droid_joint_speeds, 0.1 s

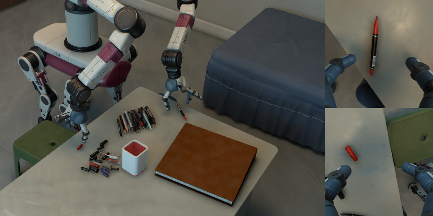R joints 121 3 -46 102 -85 48 -95, 436 -500 54, -16 2 -99, -97 17 16, 77, tips 0 -53 145, 23 103 129, 0 42 144, -23 103 129. L joints 110 -6 63 65 70 60 -43, 670 -72 53, 22 4 -97, -58 -80 -16, 76, tips 0 52 145, 23 -103 129, 0 -42 144, -23 -103 129. Torso joints 23. Camera 1419 -1468 1240, -41 68 -61, 83 55 6

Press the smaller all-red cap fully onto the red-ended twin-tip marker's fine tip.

[-0.01, 0.00, 0.00, -0.04, -0.03, 0.00, 0.05, 0.54, 0.000, 0.041, -0.020, 0.000, 0.000, 0.000, 0.000, -0.037, -0.039, 0.000, 0.000, 0.000, -0.02, -0.05, 0.03, -0.09, 0.07, 0.02, -0.09, 0.54, 0.000, -0.022, -0.031, 0.000, 0.000, 0.000, 0.000, 0.037, -0.039, 0.000, 0.000, 0.000, 0.000]
